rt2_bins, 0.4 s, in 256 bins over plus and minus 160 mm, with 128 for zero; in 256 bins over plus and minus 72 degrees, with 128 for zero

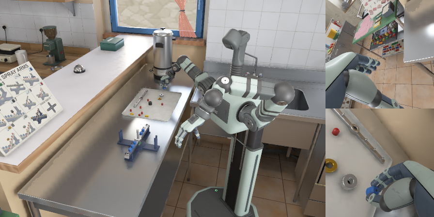R 92 -783 76, 0 1 -100, 69 -72 0, 12, tips 13 26 104, 20 51 105, 5 51 106, -8 34 48. L 493 267 355, 0 0 -100, -100 0 0, 81, tips 13 10 103, 18 -89 104, 3 -89 105, -11 -90 102. Base. Camera 975 1040 1005, -38 -79 -49, -90 43 0

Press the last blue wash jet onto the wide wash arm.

0 202 135 149 128 128 127 255 127 129 128 128 128 128 128 128 128 128 128 128 128 128 128 128 128 128 0 128 128 128 128 128 128 128 128 128 128 128 128 128 128 128
